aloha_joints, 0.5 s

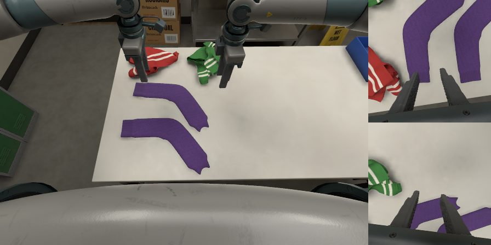R joints 90 35 -97 112 -93 84 -16, 551 -138 964, 1 0 -100, -100 -7 -1, 47. L joints 86 35 -91 107 86 -88 -18, 576 147 966, 0 0 -100, -100 1 0, 47. Torso joints 753. Base. Head 0 63. Camera 120 0 1458, 45 0 -89, 0 -100 0
[1.500, 0.609, -1.587, 1.870, 1.499, -1.533, -0.313, 0.37, 1.568, 0.605, -1.689, 1.960, -1.632, 1.461, -0.279, 0.37, 0.753, 0.000, 0.000, 0.000, 0.001, 1.097]

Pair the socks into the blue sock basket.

[1.403, 0.655, -1.622, 1.750, 1.404, -1.439, -0.500, 0.34, 1.461, 0.502, -1.759, 2.069, -1.776, 1.410, -0.379, 0.34, 0.753, 0.000, 0.000, 0.000, 0.001, 1.096]
